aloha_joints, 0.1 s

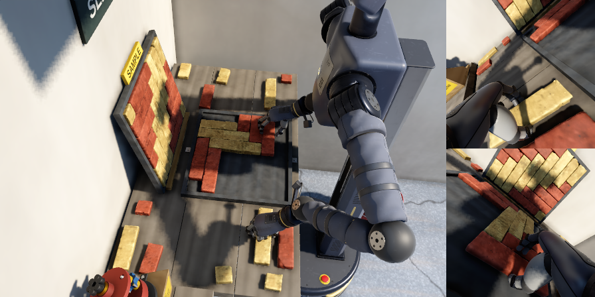R joints -48 15 -29 130 -49 -42 51, 246 -121 34, 23 0 -97, 97 1 23, 49, tips 15 15 124, 24 79 126, 6 79 125, -10 43 56, -22 41 51. L joints -49 71 -17 128 -18 -40 84, 246 328 12, -3 0 -100, -100 2 3, 45, tips 15 -17 125, 23 -77 126, 6 -77 125, -10 -40 65, -21 -39 59. Torso joints 823. Base. Camera 327 996 1176, 6 -66 -75, -99 -12 2
[-0.855, 1.235, -0.298, 2.229, -0.316, -0.704, 1.470, 0.47, 0.015, -0.017, 0.125, 0.023, -0.077, 0.126, 0.006, -0.077, 0.125, -0.010, -0.040, 0.065, -0.021, -0.039, 0.059, -0.832, 0.259, -0.503, 2.261, -0.858, -0.732, 0.885, 0.51, 0.015, 0.015, 0.124, 0.024, 0.079, 0.126, 0.006, 0.079, 0.125, -0.010, 0.043, 0.056, -0.022, 0.041, 0.051, 0.823, 0.000, 0.000, 0.000]

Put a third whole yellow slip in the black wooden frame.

[-0.880, 1.259, -0.275, 2.253, -0.312, -0.718, 1.485, 0.30, 0.019, -0.056, 0.111, 0.022, -0.058, 0.121, 0.005, -0.058, 0.119, -0.010, -0.040, 0.062, -0.020, -0.039, 0.056, -0.818, 0.286, -0.501, 2.322, -0.787, -0.786, 0.831, 0.62, 0.015, 0.010, 0.125, 0.024, 0.082, 0.126, 0.006, 0.083, 0.125, -0.010, 0.042, 0.060, -0.022, 0.041, 0.054, 0.823, 0.000, 0.000, 0.000]
